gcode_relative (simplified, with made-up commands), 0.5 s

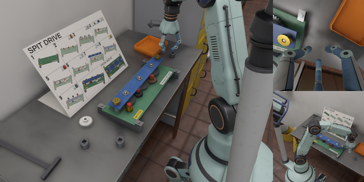R 336 -344 957, -1 0 -100, -16 -99 0, 42, tips 0 -29 147, 25 15 146, -25 15 146. Base. Camera 9 547 1499, 36 -65 -67, -87 -50 1

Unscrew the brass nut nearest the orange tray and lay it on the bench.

G91 G1 X4.7 Y56.6 Z25.4 A-0.4 B-0.1 C-56.1 S42.5
